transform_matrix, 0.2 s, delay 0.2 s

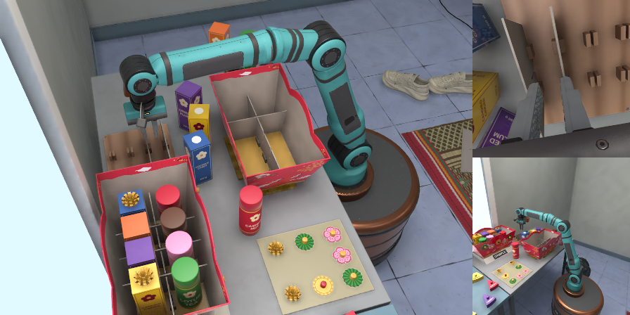R 805 -181 152, -1 0 -100, 95 -33 -1, 21. Base. Camera 1160 734 1188, -38 -51 -77, -81 59 1
matrix: 0.326 0.945 -0.006 0.805 0.945 -0.326 -0.003 -0.181 -0.004 -0.005 -1.000 0.152; gripper: 0.021
base: 0.000 0.000 0.000

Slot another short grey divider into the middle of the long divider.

matrix: 0.347 0.938 0.002 0.821 0.938 -0.347 0.002 -0.180 0.003 0.001 -1.000 0.126
